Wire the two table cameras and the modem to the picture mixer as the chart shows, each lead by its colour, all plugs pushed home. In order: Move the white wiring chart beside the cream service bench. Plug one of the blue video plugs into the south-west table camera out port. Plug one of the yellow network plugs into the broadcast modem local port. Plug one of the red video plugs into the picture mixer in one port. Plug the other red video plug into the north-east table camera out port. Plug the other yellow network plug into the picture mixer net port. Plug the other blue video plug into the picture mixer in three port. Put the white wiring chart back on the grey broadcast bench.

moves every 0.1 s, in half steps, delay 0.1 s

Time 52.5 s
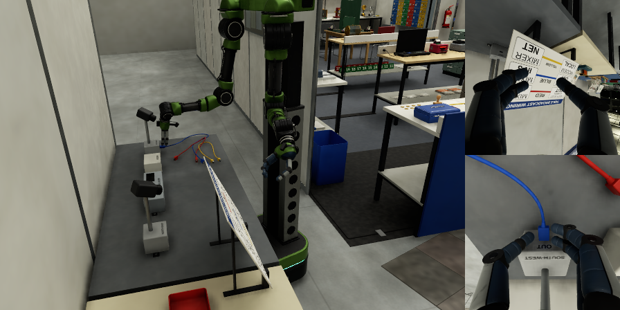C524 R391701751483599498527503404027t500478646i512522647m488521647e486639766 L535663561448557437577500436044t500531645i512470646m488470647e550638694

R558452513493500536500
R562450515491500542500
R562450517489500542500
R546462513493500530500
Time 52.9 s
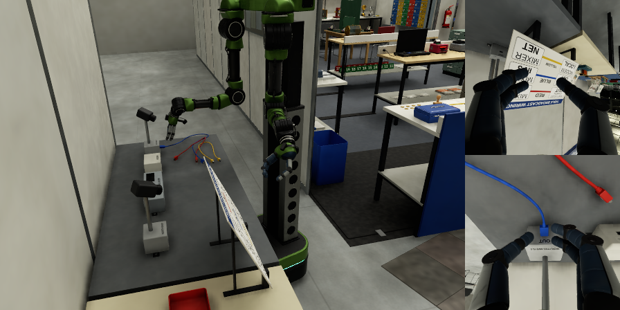C524 R400693753463593494526504404027t500477646i512522647m488521647e505640774 L535663561447557437577500436044t500531645i512470646m488470647e550638694

hold
hold
hold
hold
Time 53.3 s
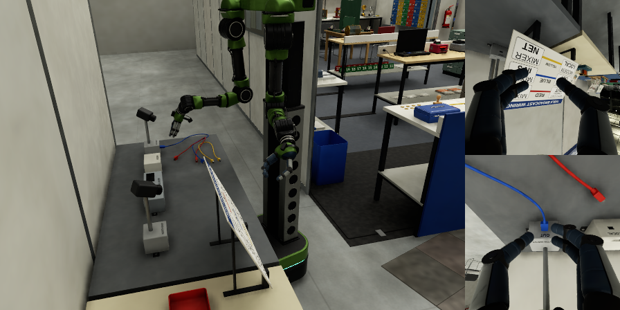C524 R403690754456590492526504403027t500477646i512522647m488521647e511639777 L535663561447557437577500436044t500531645i512470646m488470647e550638693

hold
R522504487506486498500t500492500i500508500m500508500
R541508475512474496500
R555512465516464492500i500507500m500507500
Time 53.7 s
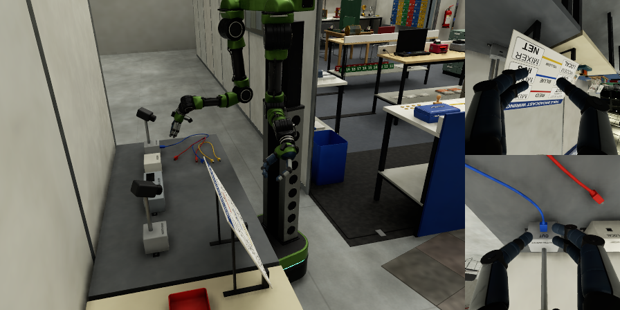C524 R405691753458590492532507405038t500472646i512527647m488527647e512638778 L535663561448557437577500436044t500531645i512470646m488470647e550638693

R559512461518460492500t500497500
R561514461518458490500
R561514461518456490500
R561514461516456490500
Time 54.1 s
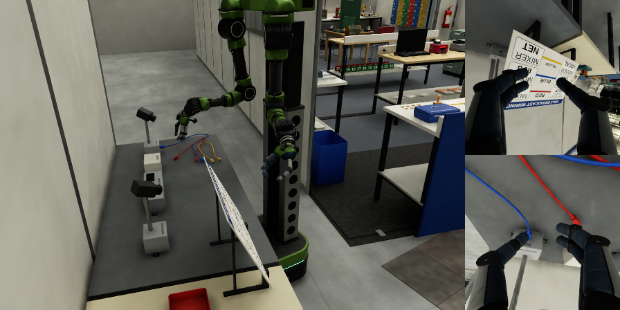C524 R415693746464593493553514416044t500469646i512530647m488530647e516637783 L535663561447557437577500436044t500531645i512470646m488470647e550638693

R559514461516456490500
R561514461514456490500
R561514459514454490500
R561514459512454490500
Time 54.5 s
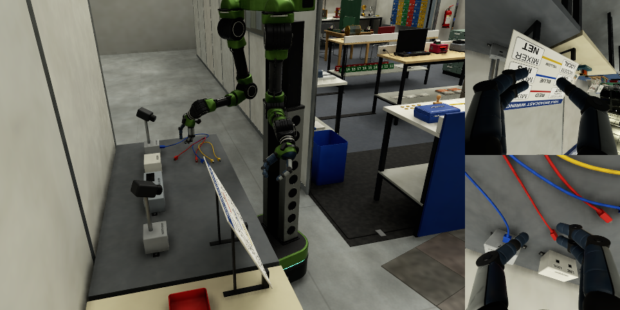C524 R425696739471596493573517434044t500469646i512530647m488530647e518636789 L535663561447557437577500436044t500531645i512470646m488470647e550638694

R561514461512454490500
R559514461510456490500
R561514461510456490500
R561514461510454490500
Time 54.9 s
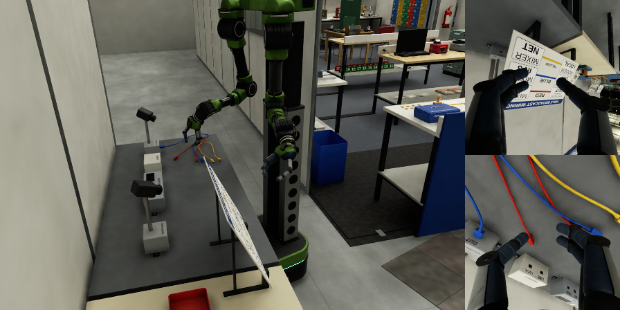C524 R435698733479597494588516456044t500469646i512530647m488530647e517635794 L535663561447557437577500436044t500531645i512470646m488470647e550638694

R561514461508454490500
R561514461508454488500
R561516461506454488500
R559514459506454488500
